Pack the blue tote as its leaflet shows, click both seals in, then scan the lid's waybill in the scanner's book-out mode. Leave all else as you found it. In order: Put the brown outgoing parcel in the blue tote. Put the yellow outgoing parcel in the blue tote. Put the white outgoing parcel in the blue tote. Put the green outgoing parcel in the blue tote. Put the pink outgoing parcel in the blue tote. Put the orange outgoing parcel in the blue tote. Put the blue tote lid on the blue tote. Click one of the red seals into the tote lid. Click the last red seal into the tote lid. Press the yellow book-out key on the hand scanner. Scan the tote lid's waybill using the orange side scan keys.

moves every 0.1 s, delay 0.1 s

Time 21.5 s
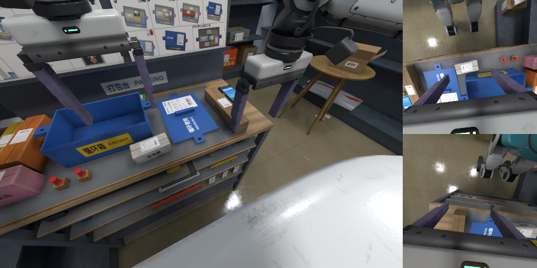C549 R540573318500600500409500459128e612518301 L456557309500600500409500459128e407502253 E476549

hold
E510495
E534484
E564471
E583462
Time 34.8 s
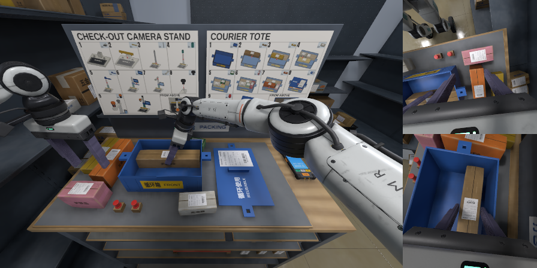C538 R466617351459591500500500600066e544540298 L413593320500600500400500507087e372533257 E500538

hold
R500486500e499488499 L492503511501500500500
R500472500 L483506522502500500500
R500465500 L477508531503500500500
R502465498500500500503 L473510537504500500500
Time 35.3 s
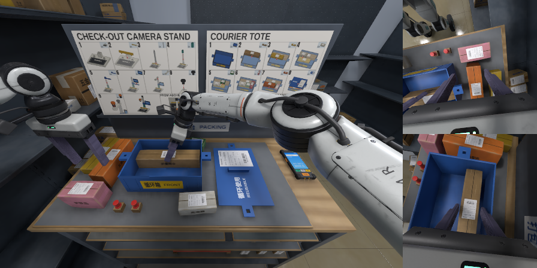C538 R466609351459591500500500600066e545533297 L408595326501600502400500507087e374533259 E500538

R511471489 L471510540505501500500
R521480477500499502500 L470510540505501500500
R529489468500498503500 L470510541505500501500
R534496462499498503500 L472511541505500501500e515502522
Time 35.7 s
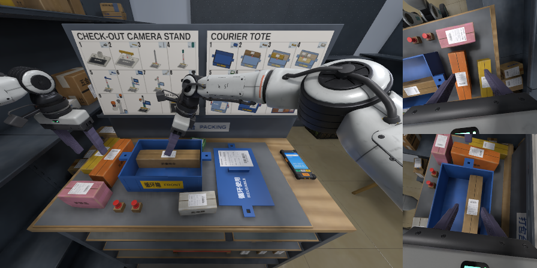C538 R472598344457590501500499600069e561521296 L395599344501600507400501508087e378535267 E500538

R535500459499498503500 L473516539505500500500e516504521
R536501459499498504500 L476522535505500500500
R536500459498497504500 L485527524
R536501460498497503500e545491481 L495528512
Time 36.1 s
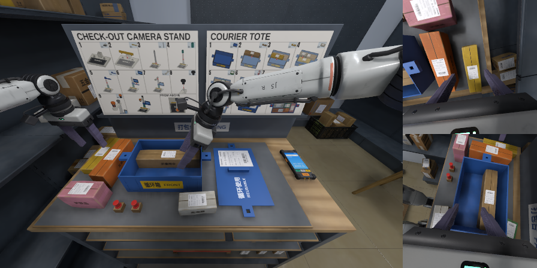C538 R488598326452588499497499600069e584514290 L384608360502599512400501508087e386539277 E500538

R535501460499498503500 L499518504
R534501460499498503500
R530503466499498502500 L500500500
R524505474499498502500
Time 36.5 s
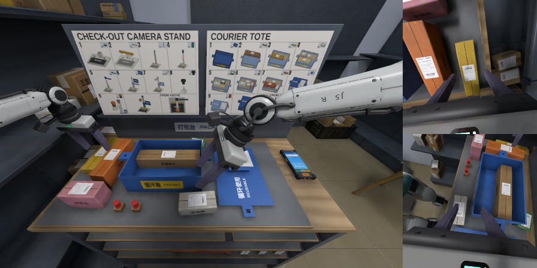C538 R503598309448585498494499600069e602512280 L383614361502599513400500508087e386541277 E500538

R513504486
R504502495
hold
hold
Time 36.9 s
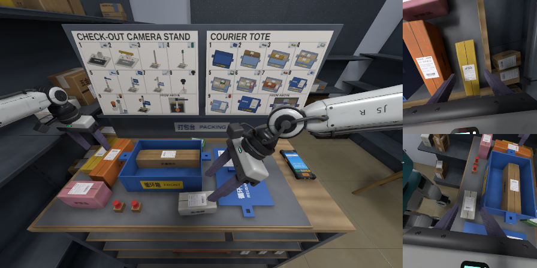C538 R508599304447585497493500600069e606513277 L383614361501599514400500508087e386541277 E500538

L502510502500499500500
L503520503
L502524504
L500521504
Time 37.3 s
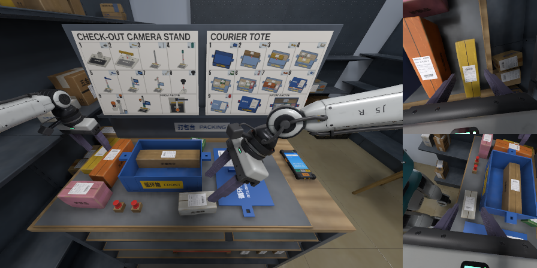C538 R508599304447585496493500600069e606513277 L384620362501599513400500507087e388545279 E500538

L500513502
hold
L500500500
L500500500501500500460
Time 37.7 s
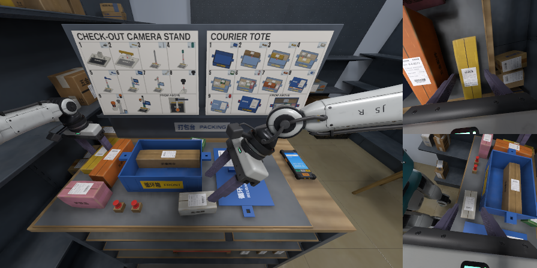C538 R508599304447585496493500600069e606513277 L384624363501599514400500507087e388546280 E500538

L500500500500500500460
L500500500500500500460
hold
L500500499500500500460
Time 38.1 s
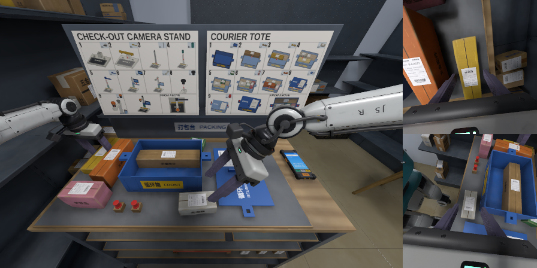C538 R508599304447585496493500600069e606513277 L384624363501599514400500507060e388546279 E500538

L500500500500500500490
L500500500500500500490
L500500500500500500490
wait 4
L502484499500501500500
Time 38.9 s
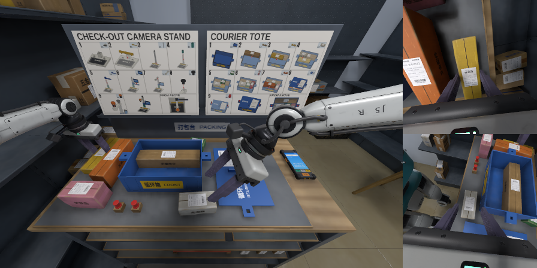C538 R508599304447585496493500600069e606513277 L384624363501599514400500507058e388546279 E500538

L504467498500502500500
L507455497500504501500e496476494
L512452495500507501500
L518457493499510500500
